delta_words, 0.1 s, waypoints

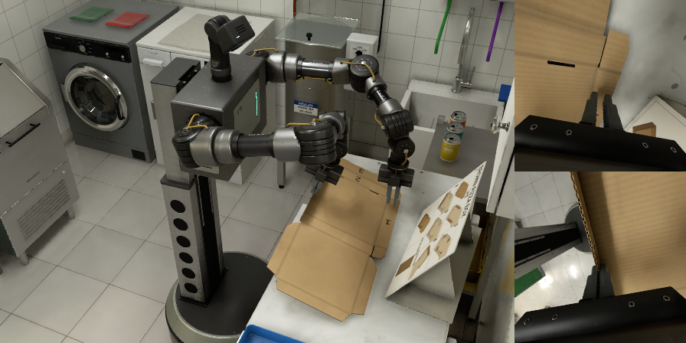R 151 1182 1414, -27 96 10, 89 29 -35, 2. L 416 1252 1432, -6 98 -17, 94 0 -33, 12. Base. Camera 1290, -2 61 79, 100 3 0

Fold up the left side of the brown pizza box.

R left 18 down 51 away 20 tipnear 4 cw 2 tipright 10 close 2 L left 19 up 5 near 15 tipaway 2 open 54 B500500500
